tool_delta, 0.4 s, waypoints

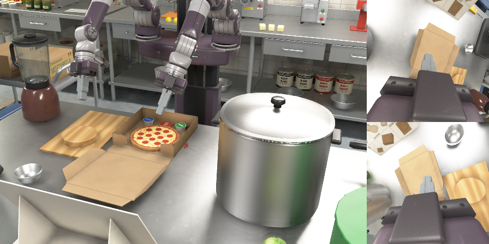R -347 557 1301, -4 84 -54, -83 28 48, 0. L -70 556 1186, -36 84 -42, -93 -28 23, 0. Base. Camera 1681, 0 45 89, 100 -1 0

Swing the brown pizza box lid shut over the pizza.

R451528587500500500501 L451470587500500500500 B500500500
